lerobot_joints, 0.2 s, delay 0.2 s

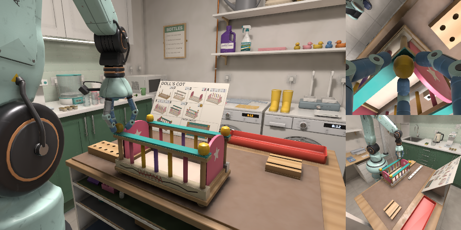R joints -25 0 126 -3 49 13, 313 141 173, 0 0 -100, 97 24 0, 36, tips 0 -26 146, 22 13 147, -23 13 147. Torso joints 307. Base. Camera -90 -329 354, 81 54 -24, 55 -84 -1
{"j1.pos": -24.6, "j2.pos": 0.1, "j3.pos": 126.2, "j4.pos": -3.3, "j5.pos": 48.7, "j6.pos": 12.5, "grip.pos": 25, "thumb_x.pos": 0.0, "thumb_y.pos": -25.8, "thumb_z.pos": 146.4, "index_x.pos": 22.4, "index_y.pos": 13.1, "index_z.pos": 146.5, "middle_x.pos": -22.5, "middle_y.pos": 13.2, "middle_z.pos": 147.0, "t1.pos": 306.8, "forward.pos": 0.0, "left.pos": 0.0, "turn_left.pos": 0.0}

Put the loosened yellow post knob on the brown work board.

{"j1.pos": -24.5, "j2.pos": 0.0, "j3.pos": 126.4, "j4.pos": -2.9, "j5.pos": 48.4, "j6.pos": 60.5, "grip.pos": 25, "thumb_x.pos": 0.0, "thumb_y.pos": -26.1, "thumb_z.pos": 146.4, "index_x.pos": 22.7, "index_y.pos": 13.6, "index_z.pos": 146.5, "middle_x.pos": -23.2, "middle_y.pos": 13.3, "middle_z.pos": 147.0, "t1.pos": 306.8, "forward.pos": 0.0, "left.pos": 0.0, "turn_left.pos": 0.0}
